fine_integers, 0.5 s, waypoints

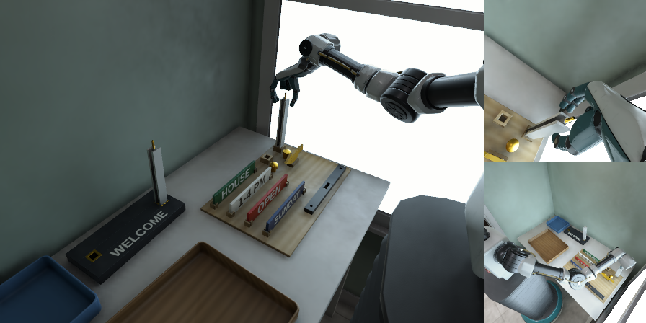R 505 -636 208, 0 1 -100, 99 -17 0, 44, tips 15 17 125, 24 76 126, 7 77 126, -10 40 66, -22 39 60. Base. Camera 216 377 698, 32 -75 -58, -91 -41 3
50486,-63606,20778,-23971,-20217,-38,4427,1483,1735,12452,2386,7643,12570,654,7682,12568,-1007,4024,6611,-2164,3937,5956,0,0,0

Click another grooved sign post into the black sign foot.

50486,-63606,15778,-24038,-20240,28,4427,1479,1686,12439,2388,7624,12568,607,7708,12619,-1020,4000,6619,-2091,3876,6050,-17,0,0
